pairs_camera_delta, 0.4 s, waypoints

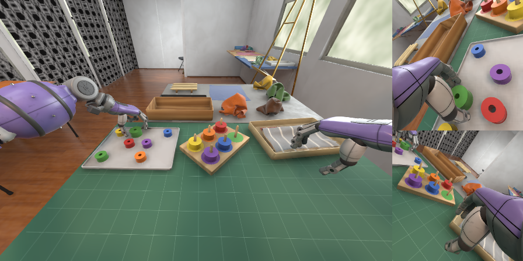R 275 61 314, -7 68 73, -36 -69 62, 60, tips 15 9 125, 21 84 125, 4 84 125, -13 85 122. L -255 -2 552, 0 79 61, -72 42 -55, 60, tips 15 -9 124, 24 -84 125, 6 -84 125, -10 -40 66. Base. Head 0 37. Camera 361, 0 -80 -60

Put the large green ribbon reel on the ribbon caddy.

R: thumb thumb_x=+0 thumb_y=+0 thumb_z=+0 index index_x=+0 index_y=+0 index_z=+0 middle middle_x=+0 middle_y=+0 middle_z=+0 ring ring_x=+0 ring_y=+0 ring_z=+0 | L: position x=+0 y=+4 z=+3 grip=-9 thumb thumb_x=+0 thumb_y=-5 thumb_z=+0 index index_x=-1 index_y=+5 index_z=+0 middle middle_x=+0 middle_y=+5 middle_z=+0 ring ring_x=+0 ring_y=+0 ring_z=+0 | base forward=+0 left=+0 turn_left=+0.0 | head pan=+0.1 tilt=+0.0
